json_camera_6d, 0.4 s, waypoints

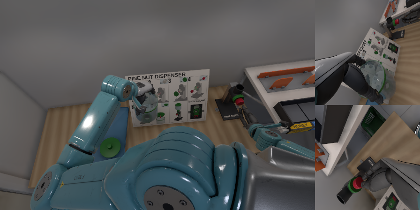R 413 21 800, -14 -83 54, 22 50 84, 4, tips 15 38 125, 21 57 126, 4 56 125. L -49 -11 694, 2 55 84, -49 73 -47, 96, tips 15 11 123, 20 -104 124, 4 -101 126. Base. Camera 836, -3 -55 -84
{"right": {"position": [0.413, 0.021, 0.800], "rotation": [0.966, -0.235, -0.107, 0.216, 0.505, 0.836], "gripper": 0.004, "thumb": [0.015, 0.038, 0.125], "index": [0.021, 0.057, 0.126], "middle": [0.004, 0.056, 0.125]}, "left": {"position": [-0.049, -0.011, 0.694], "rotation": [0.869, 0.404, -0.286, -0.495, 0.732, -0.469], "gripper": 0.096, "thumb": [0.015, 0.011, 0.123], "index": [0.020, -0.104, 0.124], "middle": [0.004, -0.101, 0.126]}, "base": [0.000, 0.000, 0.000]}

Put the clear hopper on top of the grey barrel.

{"right": {"position": [0.411, 0.025, 0.788], "rotation": [0.959, -0.250, -0.131, 0.241, 0.486, 0.840], "gripper": 0.005, "thumb": [0.015, 0.037, 0.125], "index": [0.021, 0.057, 0.126], "middle": [0.004, 0.057, 0.125]}, "left": {"position": [0.051, -0.021, 0.697], "rotation": [0.936, 0.279, -0.215, -0.351, 0.788, -0.506], "gripper": 0.084, "thumb": [0.014, -0.005, 0.126], "index": [0.021, -0.098, 0.126], "middle": [0.004, -0.091, 0.126]}, "base": [0.000, 0.000, 0.000]}
